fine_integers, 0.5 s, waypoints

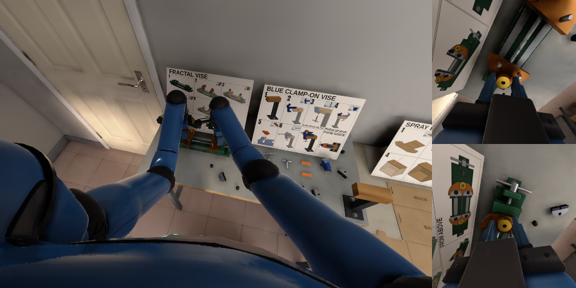R 585 115 981, 0 0 -100, -88 -47 0, 36. L 584 284 979, 0 0 -100, -94 -35 0, 36. Base. Camera 98 16 1716, 53 12 -84, 22 -97 0
58478,11535,98104,-26903,16188,47,3619,58359,28391,97934,-25823,17861,-29,3611,0,0,0

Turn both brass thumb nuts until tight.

58465,11066,99476,-27094,15894,60,3619,58406,28394,98293,-25780,17923,-34,3620,-9,-3,3
